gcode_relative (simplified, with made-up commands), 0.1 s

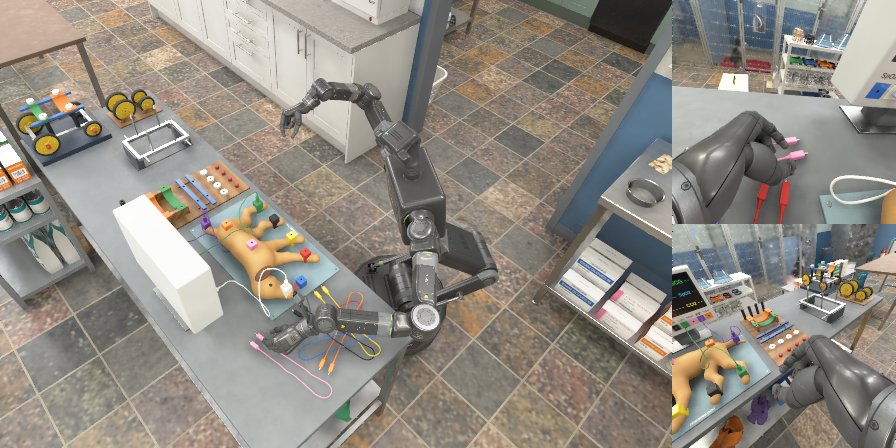R 502 -302 253, 23 63 -74, 94 -34 0, 9, tips 14 30 124, 15 64 126, 6 43 74, -10 40 66, -21 39 60. L 635 463 43, 51 -49 -71, -69 -72 -1, 10, tips 15 -29 124, 15 -64 125, 7 -43 74, -10 -40 66, -22 -39 60. Base. Camera 583 1178 1446, -13 -63 -76, -99 15 5

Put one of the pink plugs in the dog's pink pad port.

T1 G91 G1 X0.9 Y-0.1 Z-0.4
T2 G91 G1 X3.5 Y-1.4 Z-6.6 A0.0 B0.0 C0.0 S9.4
